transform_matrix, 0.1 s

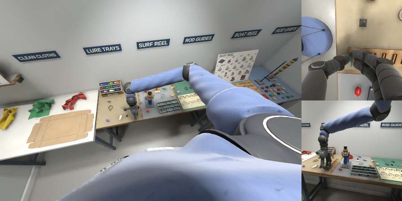R 578 11 37, -1 0 -100, 100 -7 -1, 6, tips 0 -15 176, 15 13 178, -15 14 178. Head -15 56. Camera 126 -23 937, 53 -14 -83, -26 -97 0
matrix: 0.073 0.997 -0.009 0.578 0.997 -0.073 0.003 0.011 0.003 -0.009 -1.000 0.037; gripper: 0.006; thumb: 0.000 -0.015 0.176; index: 0.015 0.013 0.178; middle: -0.015 0.014 0.178
head: -0.263 0.979

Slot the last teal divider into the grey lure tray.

matrix: 0.073 0.997 -0.009 0.576 0.997 -0.073 0.003 0.011 0.003 -0.009 -1.000 0.037; gripper: 0.000; thumb: 0.000 -0.012 0.176; index: 0.015 0.008 0.178; middle: -0.015 0.010 0.178
head: -0.261 0.979
